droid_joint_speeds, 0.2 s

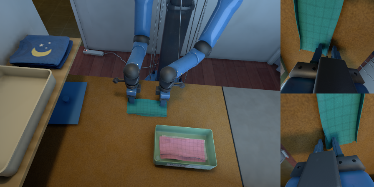R joints 4 1 109 0 -107 -96, 442 -241 13, 5 0 -100, 100 3 5, 33. L joints -39 16 89 -2 -103 -50, 444 -70 13, 5 0 -100, -100 -3 -5, 34. Torso joints 661. Base. Camera 969 -162 862, -55 -4 -83, -9 100 2

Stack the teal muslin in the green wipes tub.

[-0.01, 0.02, -0.02, -0.01, -0.03, 0.00, 0.65, 0.00, 0.01, -0.01, 0.00, -0.01, 0.00, 0.65, -0.001, 0.000, 0.000, 0.00]
